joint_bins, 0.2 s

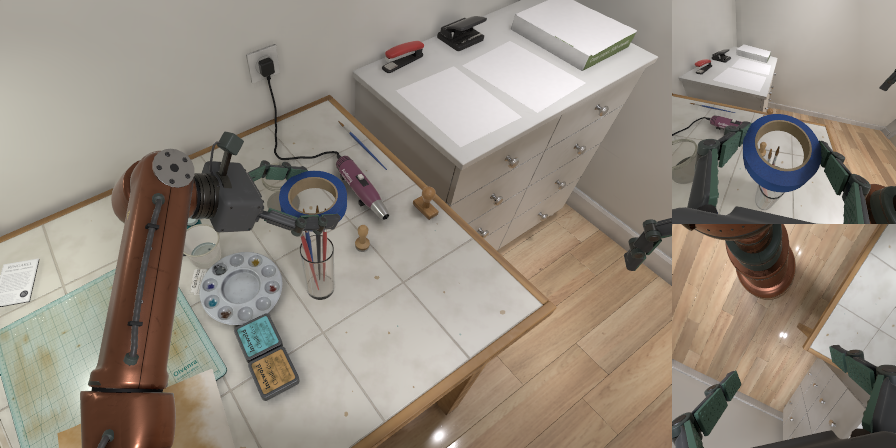R joints 107 39 -75 87 -74 93 -109, 510 24 1057, 0 0 -100, 0 100 0, 138. L joints 2 83 22 83 132 -75 121, 563 573 1043, 55 -67 -50, -77 -64 1, 108. Torso joints 339. Camera 92 428 1617, 59 14 -80, 20 -98 -2

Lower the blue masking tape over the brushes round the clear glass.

128 128 128 128 128 128 128 255 131 128 126 125 128 127 127 181 128
